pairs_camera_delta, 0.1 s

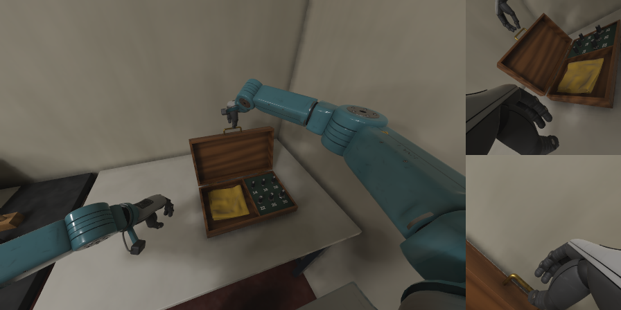R -1 -142 688, -6 62 78, -29 -76 58, 22, tips 15 28 124, 23 65 125, 6 65 125. L -225 209 509, 3 71 70, -30 68 -67, 23, tips 15 -28 124, 24 -66 126, 6 -66 125. Base. Camera 1440, 0 -77 -64

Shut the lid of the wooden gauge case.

R: position x=-1 y=+3 z=+3 grip=-1 thumb thumb_x=+0 thumb_y=+0 thumb_z=+0 index index_x=+0 index_y=+0 index_z=+0 middle middle_x=+0 middle_y=+0 middle_z=+0 | L: position x=+0 y=+0 z=+0 thumb thumb_x=+0 thumb_y=+1 thumb_z=+0 index index_x=+0 index_y=-1 index_z=+0 middle middle_x=+0 middle_y=-1 middle_z=+0
